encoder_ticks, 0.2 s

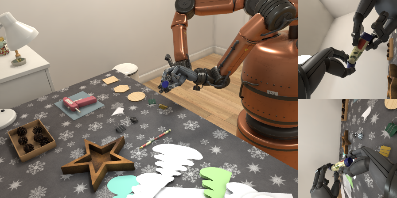R joints 48 70 27 102 115 53 -58, 587 -180 137, 54 70 46, 76 -18 -63, 17, tips 12 23 104, 20 53 106, 5 53 105, -8 36 47. L joints -17 78 4 91 -10 -83 -57, 622 -127 173, 96 -3 -27, -19 62 -76, 18, tips 12 -24 104, 20 -56 105, 5 -55 105, -9 -36 47. Torso joints 98. Camera 1171 569 642, -47 -71 -51, -80 60 -10
2592,2839,2354,3204,3356,2653,1385,17,12,23,104,20,53,106,5,53,105,-8,36,47,1860,2931,2094,3080,1930,1104,1394,18,12,-24,104,20,-56,105,5,-55,105,-9,-36,47,98

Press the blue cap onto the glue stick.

2591,2839,2354,3204,3356,2653,1385,2,15,39,99,18,44,102,5,45,102,-8,37,47,1857,2937,2096,3081,1932,1099,1392,4,13,-36,100,19,-51,104,5,-48,102,-9,-36,47,98
